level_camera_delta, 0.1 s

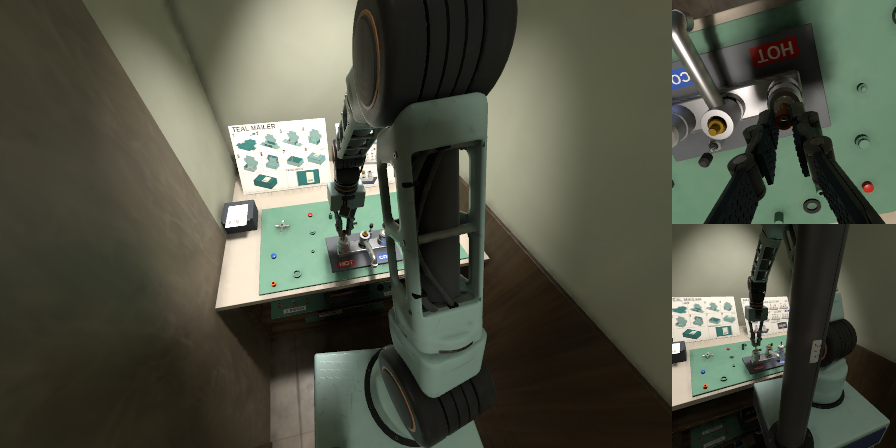R 27 564 468, 0 100 0, -98 0 -20, 15. Base. Camera 713, 0 75 66, 100 0 0

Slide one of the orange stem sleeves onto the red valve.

R499505500500500500493
